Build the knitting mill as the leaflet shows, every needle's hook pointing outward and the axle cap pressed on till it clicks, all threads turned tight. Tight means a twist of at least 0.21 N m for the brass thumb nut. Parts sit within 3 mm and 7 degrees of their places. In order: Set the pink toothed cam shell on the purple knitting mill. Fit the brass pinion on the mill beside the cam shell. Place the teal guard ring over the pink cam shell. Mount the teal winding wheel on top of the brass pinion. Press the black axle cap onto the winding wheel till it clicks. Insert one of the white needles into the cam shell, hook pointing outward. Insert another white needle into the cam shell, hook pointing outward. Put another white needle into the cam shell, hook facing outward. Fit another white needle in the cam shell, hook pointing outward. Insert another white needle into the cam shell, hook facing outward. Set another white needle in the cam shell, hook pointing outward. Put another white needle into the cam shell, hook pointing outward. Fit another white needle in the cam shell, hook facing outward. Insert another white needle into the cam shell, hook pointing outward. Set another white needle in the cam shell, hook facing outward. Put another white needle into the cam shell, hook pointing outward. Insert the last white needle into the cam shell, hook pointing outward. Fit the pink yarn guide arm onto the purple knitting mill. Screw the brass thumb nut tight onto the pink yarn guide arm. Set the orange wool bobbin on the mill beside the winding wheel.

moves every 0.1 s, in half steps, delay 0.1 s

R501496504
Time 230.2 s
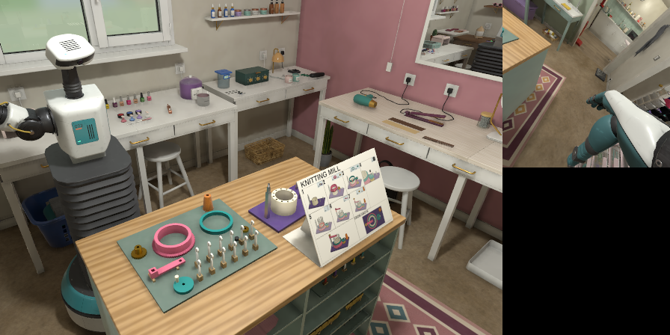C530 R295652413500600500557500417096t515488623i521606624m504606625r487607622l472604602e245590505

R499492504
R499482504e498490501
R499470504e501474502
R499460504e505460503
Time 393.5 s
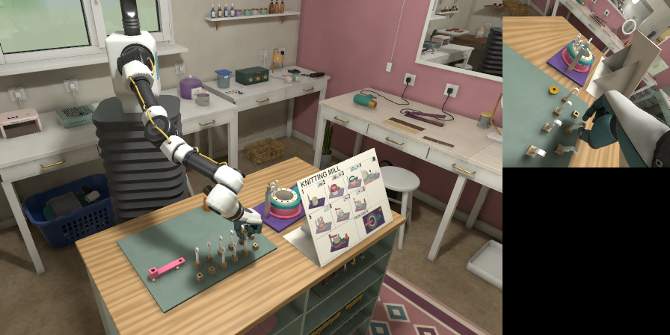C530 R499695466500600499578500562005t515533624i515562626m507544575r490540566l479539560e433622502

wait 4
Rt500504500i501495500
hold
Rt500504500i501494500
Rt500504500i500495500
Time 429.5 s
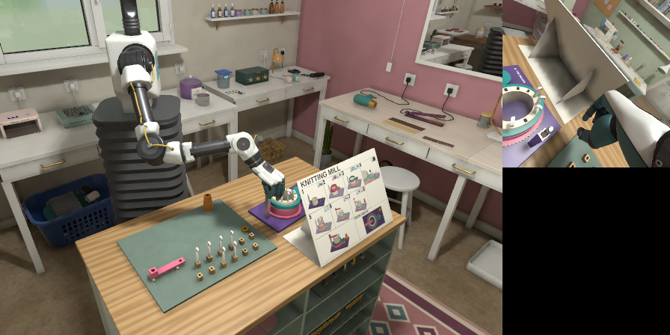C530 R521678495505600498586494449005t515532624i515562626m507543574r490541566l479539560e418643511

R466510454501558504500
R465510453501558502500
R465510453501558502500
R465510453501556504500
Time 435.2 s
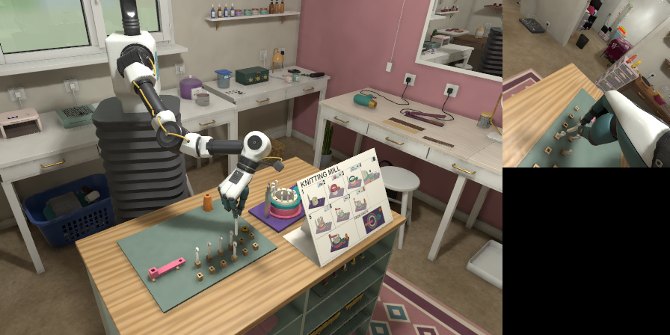C530 R494665459500600500435500424000t515536625i517551625m507544563r490542556l478542551e439631512

R588470561498458501500
R583480565498456501500
R585484571498454501500
R580490577498454501500
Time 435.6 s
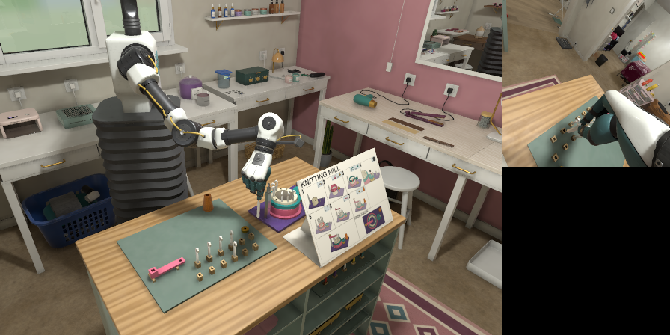C530 R511658473499600498462498408000t515536625i517551625m507544563r490542556l478542551e449632523

R578496582498454501500i501497498m500501500r500501499
R570502584498456501500
R567506587497454499500
R562510591499454498500
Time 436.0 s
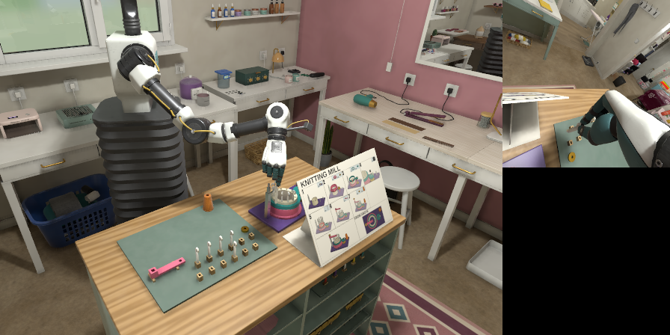C530 R527657492499600496495496400000t515536625i517551625m507545563r490543556l478542551e455635535

R554514594499456498500
R551518595497456499500
R547524598497456499500
R540528596499458498500
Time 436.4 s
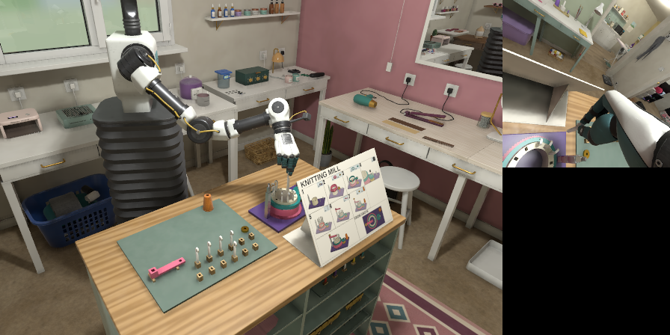C530 R539660516502600494533494406000t515536625i517551625m507545563r490543556l478542551e456640551

R532534590499460498500
R527540580500464500500
R522542566500472500500
R516546547499480498500
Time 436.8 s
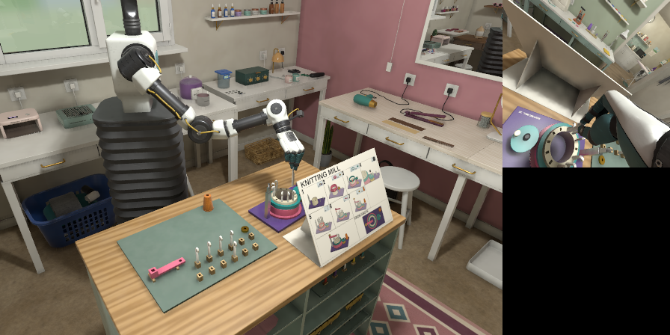C530 R544667532503600494554494416000t515536625i517551625m507545563r490543556l478542551e454644559

R509546528499488498500
R506540513
R503530503
R502518499
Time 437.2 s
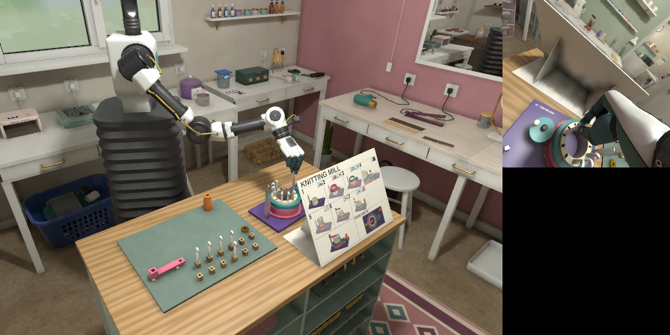C530 R546675538504600494561493421000t515536625i517551625m507545563r490543556l478542551e451646563

Rt503511496i500497498
hold
hold
hold
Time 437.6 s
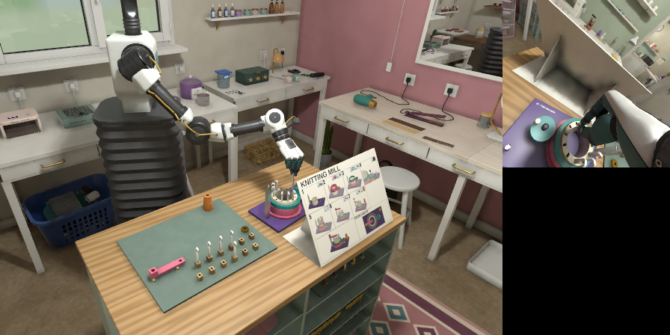C530 R545677538504600494561493421000t516536624i517551625m507545563r490543556l478542551e451647564

hold
R502500499
R503498501
hold
